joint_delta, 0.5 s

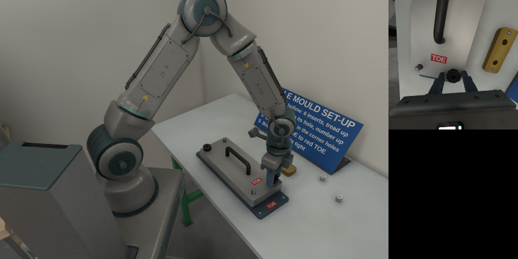R joints 48 40 -24 117 31 30 25, 233 -412 72, 0 0 -100, 87 -49 0, 42. Torso joints 582. Base. Camera -366 -315 711, 78 20 -59, 18 -98 -9

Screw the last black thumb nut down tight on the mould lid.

R620479647496314476054500 B500500500
